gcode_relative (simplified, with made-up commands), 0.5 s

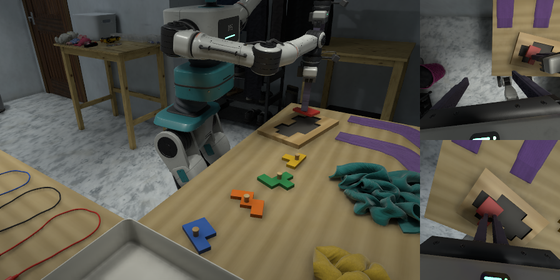R 450 56 74, -1 -1 -100, 15 -99 1, 14. L 435 293 248, 0 0 -100, 0 -100 0, 128. Base. Camera 611 -1131 504, -39 80 -45, 90 43 -1

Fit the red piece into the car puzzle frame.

T1 G91 G1 X6.4 Y16.5 Z-23.6 A0.4 B0.1 C4.3 S0.0
